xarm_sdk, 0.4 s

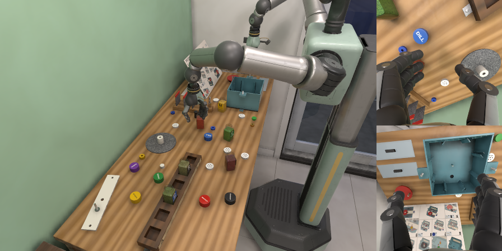R 400 -335 269, 1 0 -100, 0 100 0, 126, tips 0 -75 145, 23 74 147, 0 74 147, -23 74 147. L 582 188 151, -1 1 -100, 63 78 0, 58, tips 0 38 145, 23 -36 146, 0 -37 147, -23 -36 147. Base. Camera 212 1126 859, 32 -73 -60, -93 -36 -5
right.set_servo_cartesian([399.5, -335.3, 268.9, -179.8, 0.4, 180.0])
right.set_gripper_position(850)
right.move_thumb(0.0, -75.3, 145.1)
right.move_index(23.0, 73.7, 146.7)
right.move_middle(0.0, 73.6, 146.7)
right.move_ring(-23.0, 73.6, 146.7)
left.set_servo_cartesian([582.0, 187.9, 151.0, 179.9, -0.9, 141.1])
left.set_gripper_position(388)
left.move_thumb(0.0, 38.3, 144.9)
left.move_index(23.0, -36.3, 146.4)
left.move_middle(0.0, -37.0, 146.8)
left.move_ring(-23.0, -36.5, 146.6)
base.move(0.0, 0.0, 0.0)

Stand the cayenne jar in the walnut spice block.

right.set_servo_cartesian([399.5, -336.0, 268.7, -179.9, 0.4, 180.0])
left.set_servo_cartesian([591.5, 91.4, 138.8, 180.4, -0.4, 111.1])
left.set_gripper_position(395)
left.move_thumb(0.0, 39.4, 144.9)
left.move_index(23.0, -36.4, 146.4)
left.move_middle(0.0, -37.4, 146.9)
left.move_ring(-23.0, -36.6, 146.6)
